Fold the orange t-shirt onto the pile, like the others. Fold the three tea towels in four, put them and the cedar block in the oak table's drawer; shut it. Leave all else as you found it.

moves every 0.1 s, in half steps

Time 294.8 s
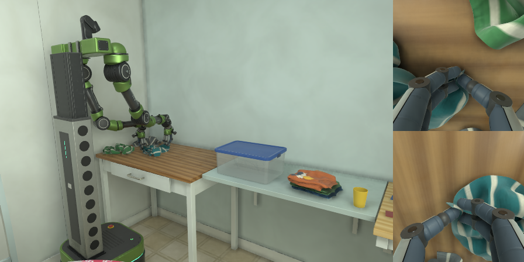C511 R437645826490599503443496418000t500494642i512507643m488506644e402572730 L382651830504600497430505571000t500507646i512495647m488495647e322586768

hold
R500492496499502498500 L499492498503508501500
R499484494500506496500 L500484496505518501500
R499478491499508494500 L500474496509524499500
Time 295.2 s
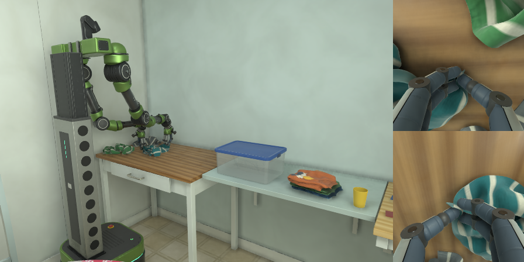C511 R437643826491600503442497419000t500494642i512507643m488506644e402573730 L382650830503600498434503575000t500507646i512495647m488495647e321586768

R499474487500508493500 L500468493510526501500
R501472483500508493500 L500464493512526500500
R500472481500508493500 L500464493510526501500
R501478486 L501474495507518500500
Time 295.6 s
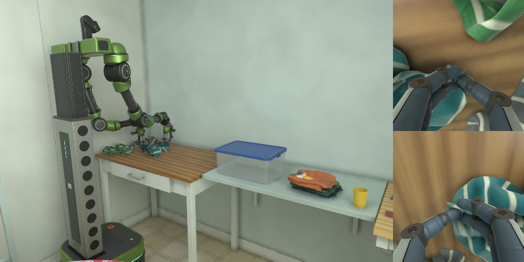C511 R438639823495600503438499421000t500494642i512507643m488506644e400575727 L382644829503600503446499584000t500507646i512495647m488495647e318587764

R499488491
hold
hold
L499498498
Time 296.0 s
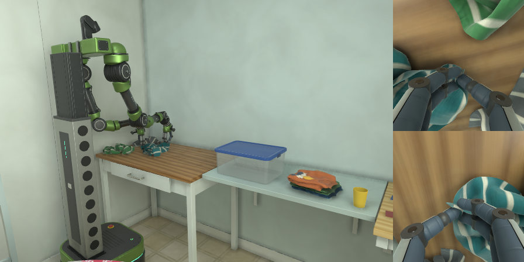C511 R438638823496600503438500422000t500494642i512507643m488506644e400576726 L382644829503600504448498585000t500507646i512495647m488495647e317588764

hold
R500492493500502500500 L500488496500506500500
R502480485502504499500 L500474493503518501500
R506466471504508495500 L501456490504528502500
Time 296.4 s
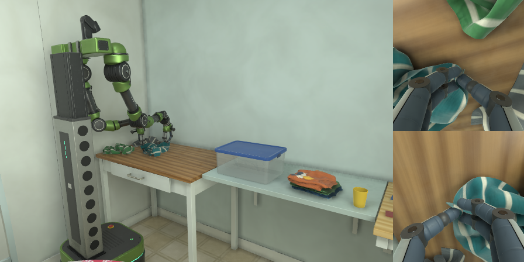C511 R438637822496600503437500423000t500494642i512507643m488506644e399576725 L382641828503600505452497588000t500507646i512495647m488495647e316588763

R509454460504510495500 L501442486507534503500
R509448448504510495500 L499432482507536503500
R510444443504510495500 L498428478505536501500
R511444437506510494500 L497428476505536501500
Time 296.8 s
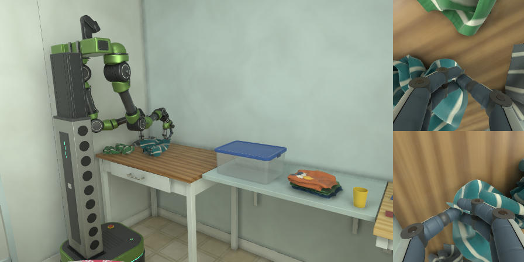C511 R440628814499600506432504427000t500494642i512507643m488506644e397580718 L382631826503600507471494596000t500507646i512495647m488495647e313589760

R512444435506510494500 L498430473504536502500
R510446431504510495500 L498432473505538504500
R507450430504510495500 L499438471505538504500
R504454428504510495500 L499444471507534503500
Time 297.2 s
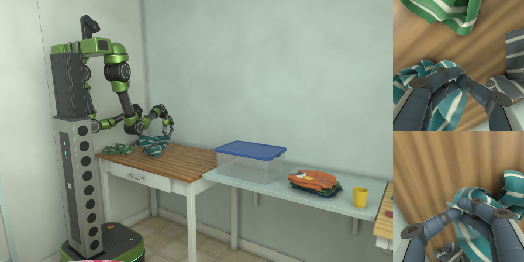C511 R441620803503600509428509431000t500494642i512507643m488506644e395584709 L382620821503600510492491599000t500507646i512495647m488495647e310589758

R502456426504510495500 L499450468506530499500
R499458421505510497500 L497454464506526499500
R496458416505510497500 L497458460505526497500
R491460410503510498500 L498458454506524499500
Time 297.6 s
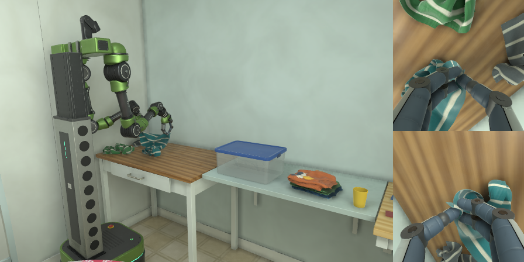C511 R442613790506599512425512435000t500494642i512507643m488506644e392587699 L382612816505599513508487599000t500506646i512495647m488495647e306590755

R487460405502510496500 L498460450506524499500
R485462402502510496500 L496462446506524499500
R482464399504510495500 L493466446503524498500
R478468401504510495500 L490468445503524498500
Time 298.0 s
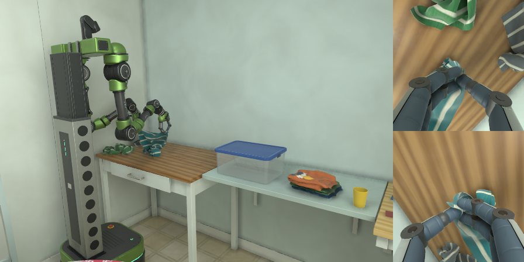C511 R439607774509599514422516440000t500494642i512507643m488506644e386590687 L381606807508599515521484596000t500506646i512495647m488495647e301590753

R474472402504510495500 L488472444505524497500
R471476405505510497500 L485478444506524499500
R467482410505510497500 L482484446506526499500
R463490415502510499500 L478492448504522500500
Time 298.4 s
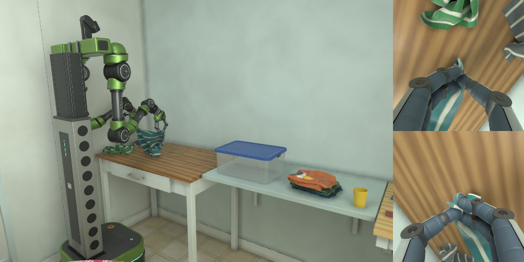C511 R435603759512598517419519445000t500494642i512507643m488506644e379590673 L379603799511598517534480592000t500506646i512496647m488495647e294590751

R458498422497506499500 L474498448498516501500
R463502438 L475502459497510502500
R476502461497500502500 L485502474
hold
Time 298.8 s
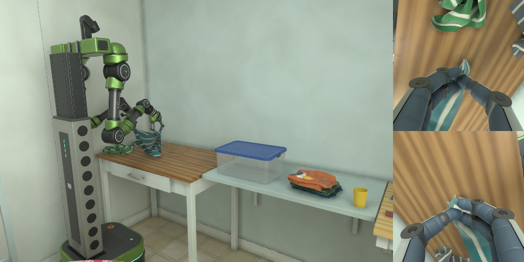C511 R429603750512598515418518446000t500494642i512507643m488506644e374588662 L376603792511598515539481590000t500506646i512496647m488495647e287589749

R497500495 L498500497
hold
hold
hold
hold
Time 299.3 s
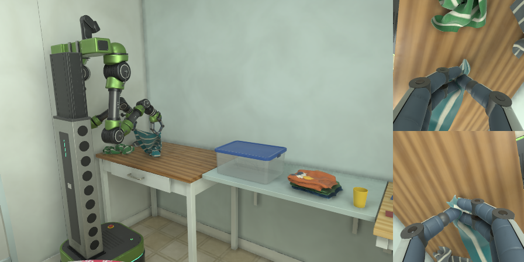C511 R429603749511598515418517446000t500494642i512507643m488506644e374588661 L376603792511598515540482590000t500506646i512496647m488495647e287589749

hold
hold
R484510481498500501500 L484512484498502501500
R467522464497500502500 L468522470495504503500
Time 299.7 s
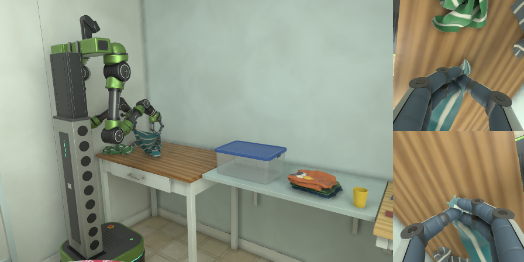C511 R428604748511598515417517446000t500494642i512507643m488506644e374588661 L375604791511598515540482590000t500506646i512496647m488495647e287589749

R452532447493500504500 L453532456494506506500
R447534443493498504500 L448534452494506506500
R449536442493498504500 L448536452496506505500
R450536444493498504500 L449536454493506504500
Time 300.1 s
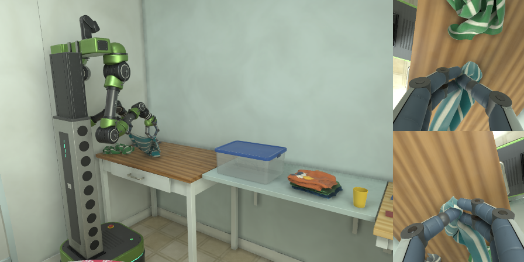C511 R420610739508599511418513445000t500494642i512507643m488506644e370584649 L367610784508599511543486589000t500506646i512496647m488495647e276587748

R449538442493500504500 L450536455493506504500
R450536444493500504500 L451536453493506504500
R452536443493500504500 L451536453494506506500
R452536443494500506500 L451536453494506506500
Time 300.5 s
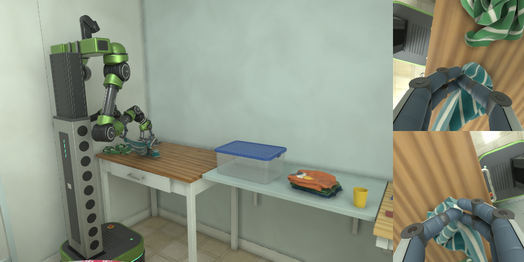C511 R412616730506600507417509444000t500494642i512507643m488506644e369579637 L359616776506600508546490588000t500506646i512496647m488495647e265583749

R450536444494500506500 L450536455494506506500
R507492512502500499500 L499500503500500500500
hold
hold
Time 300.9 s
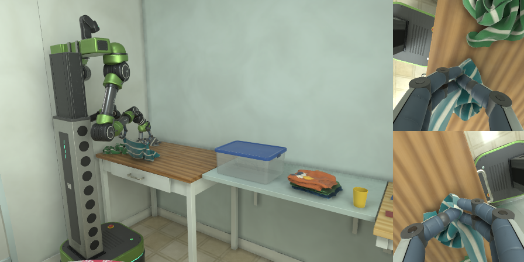C511 R411616729506600508417509444000t500494642i512507643m488506644e370577633 L359616776506599508546490588000t500506646i512496647m488495647e264583750

R509494511
hold
hold
B500499500
B498493501
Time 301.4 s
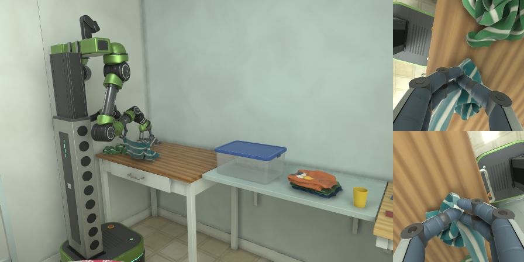C511 R412616730506600508417509444000t500494642i512507643m488506644e369578635 L359616776506600508547490588000t500506646i512496647m488495647e264583750

B496482501
B493470501
B491459501
B489450502
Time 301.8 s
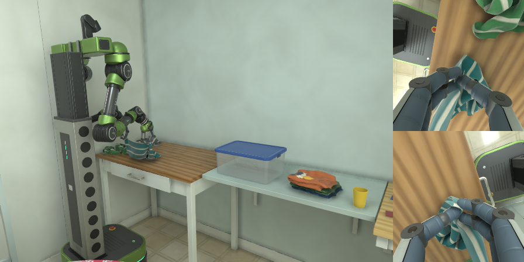C511 R418616722506600507418509444000t500494642i512507643m488506644e375578626 L365616768506600508546490588000t500506646i512496647m488495647e271583741

B488442502
B487437502
B486434503
B485433503
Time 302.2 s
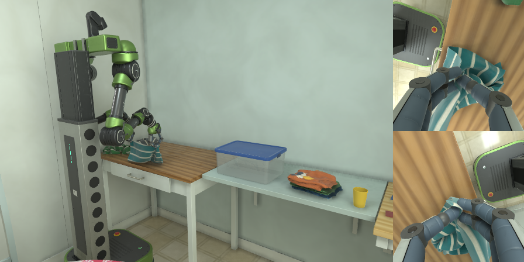C511 R432616704506600508418509444000t500494642i512507643m488506644e392578606 L378616750506600508546490588000t500506646i512496647m488495647e286583719

B485433503
B486436502
B487440502
B488447502
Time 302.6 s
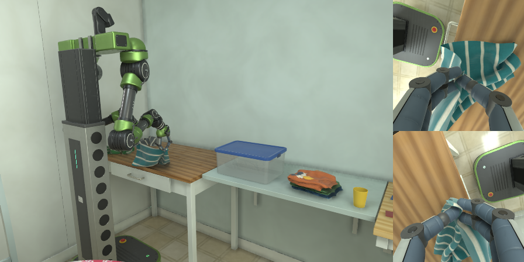C511 R450616679506600508418509443000t500494642i512507643m488506644e409578584 L396616725506599508545490589000t500506646i512496647m488495647e302583697

B490455502
B493465501
B495476501
B497488501
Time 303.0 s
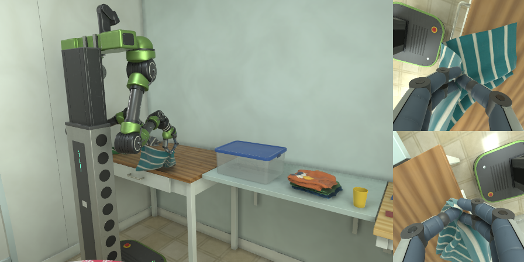C511 R460616667506600508419509443000t500494642i512507643m488506644e419578572 L406615712506599508545490589000t500506646i512496647m488495647e311583684

hold
hold
hold
hold
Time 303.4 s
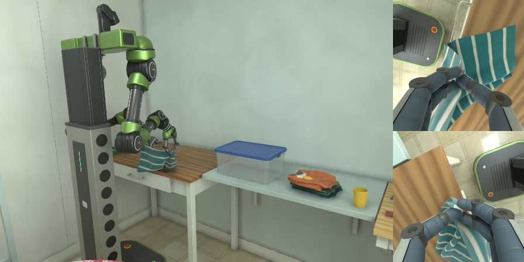C511 R459616667506600508419509443000t500494642i512507643m488506644e419578571 L405616712506600508545490589000t500506646i512496647m488495647e311583683

hold
hold
hold
hold
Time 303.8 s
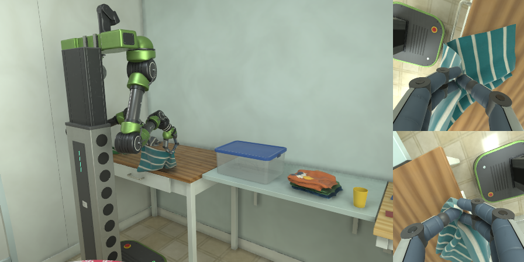C511 R460616667506600508419509443000t500494642i512507643m488506644e419578571 L406616712506600508545490589000t500506646i512496647m488495647e311583683

hold
hold
hold
hold
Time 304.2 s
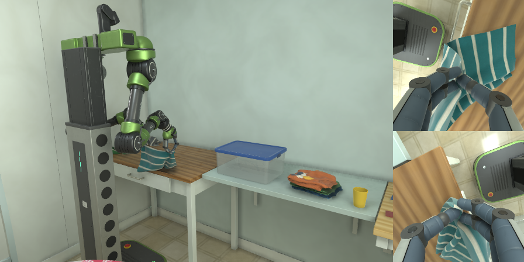C511 R460616667506600508419509443000t500494642i512507643m488506644e419578571 L406616712506600508545490589000t500506646i512496647m488495647e311583683

hold
hold
R514486520504500495500 L513486522505500497500
R528472539508498493500 L527474542508502493500
R540460555512498488500 L540462560512502488500
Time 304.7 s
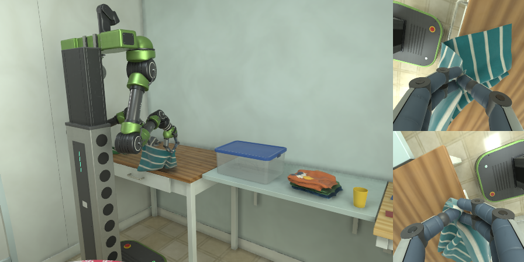C511 R461615668507599509419511443000t500494642i512507643m488506644e419579573 L407615713507599509545489589000t500506646i512496647m488495647e313583682

R543456560512498488500 L543456565512502488500
R543452560513498487500 L545454567513502487500
R543450560513498487500 L542450566514504489500
R542448559513498487500 L541448564514504489500
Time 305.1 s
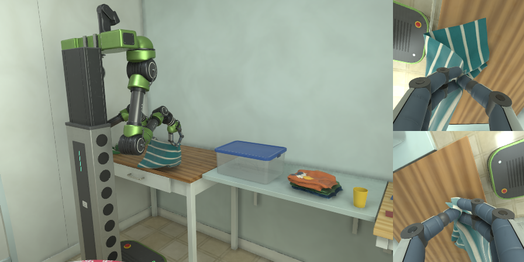C511 R469607679514598516421521443000t500494642i512507643m488506644e420583583 L415607725514598516545479587000t500506646i512496647m488495647e321586680

R542446559513498487500 L540446562514502489500
R542444559513498487500 L540446562513502487500
R541442557513498487500 L540444560513502487500
R539440558515498486500 L539440561515502486500
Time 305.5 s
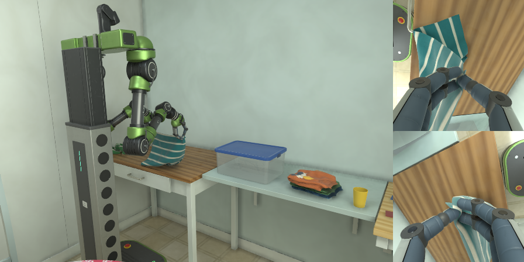C511 R476598689520595524423531444000t500494642i512507643m488506644e423587593 L422598736520595523545470584000t500506645i512496647m488495647e330588680

R538438556517498485500 L538438559517502485500
R538434556517500485500 L537434557519500484500
R537430555517500485500 L537432557520500486500
R537428555517500485500 L536428556520500486500
